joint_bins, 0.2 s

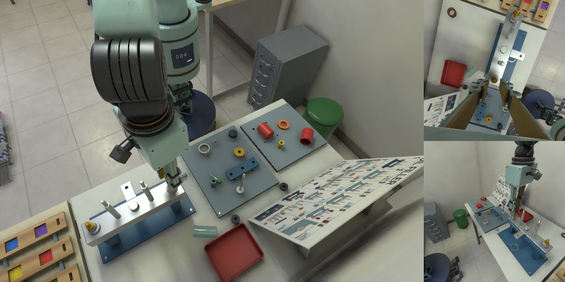R joints 25 42 81 0 57 55, 839 -370 199, 0 0 -100, -98 -17 0, 33. Torso joints 153. Base. Camera 1126 -412 764, -48 28 -83, 50 86 0

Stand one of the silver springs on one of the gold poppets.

125 123 133 122 125 134 47 128 128 128 128
